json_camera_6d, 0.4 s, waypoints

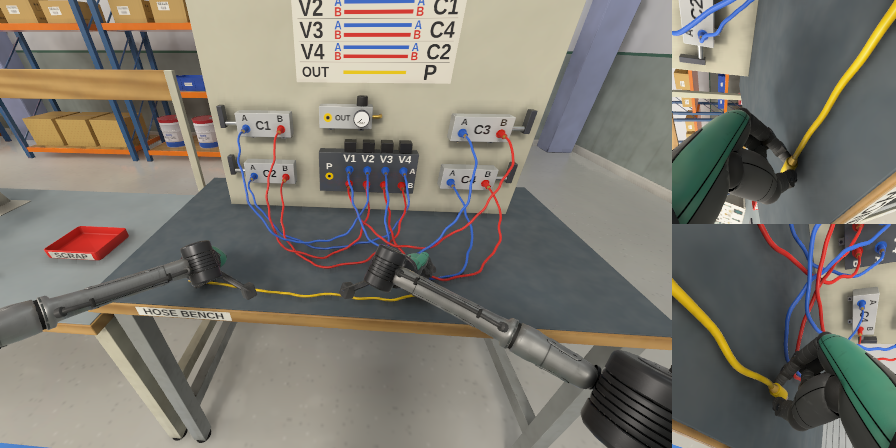R 201 156 647, 62 68 39, 10 -56 82, 4, tips 10 33 124, 18 59 126, 6 44 64, -10 41 57, -22 41 52. L -324 136 683, -60 61 52, -14 56 -82, 1, tips 14 -36 124, 16 -59 125, 6 -45 62, -10 -42 56, -22 -42 51. Base. Head 0 28. Camera 498, 0 -84 -54
{"right": {"position": [0.201, 0.156, 0.647], "rotation": [-0.781, 0.466, 0.416, 0.103, -0.561, 0.821], "gripper": 0.004, "thumb": [0.010, 0.033, 0.124], "index": [0.018, 0.059, 0.126], "middle": [0.006, 0.044, 0.064], "ring": [-0.010, 0.041, 0.057], "little": [-0.022, 0.041, 0.052]}, "left": {"position": [-0.324, 0.136, 0.683], "rotation": [0.787, 0.564, 0.251, -0.141, 0.560, -0.816], "gripper": 0.001, "thumb": [0.014, -0.036, 0.124], "index": [0.016, -0.059, 0.125], "middle": [0.006, -0.045, 0.062], "ring": [-0.010, -0.042, 0.056], "little": [-0.022, -0.042, 0.051]}, "base": [0.000, 0.000, 0.000], "head": [0.001, 0.481]}

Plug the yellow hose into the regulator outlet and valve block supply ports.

{"right": {"position": [0.201, 0.156, 0.648], "rotation": [-0.781, 0.467, 0.416, 0.103, -0.560, 0.822], "gripper": 0.013, "thumb": [0.013, 0.028, 0.124], "index": [0.016, 0.066, 0.125], "middle": [0.006, 0.044, 0.070], "ring": [-0.010, 0.041, 0.061], "little": [-0.021, 0.040, 0.055]}, "left": {"position": [-0.325, 0.138, 0.684], "rotation": [0.788, 0.564, 0.247, -0.141, 0.556, -0.819], "gripper": 0.000, "thumb": [0.018, -0.060, 0.114], "index": [0.021, -0.033, 0.113], "middle": [0.006, -0.044, 0.063], "ring": [-0.011, -0.043, 0.056], "little": [-0.022, -0.042, 0.050]}, "base": [0.000, 0.000, 0.000], "head": [0.001, 0.481]}
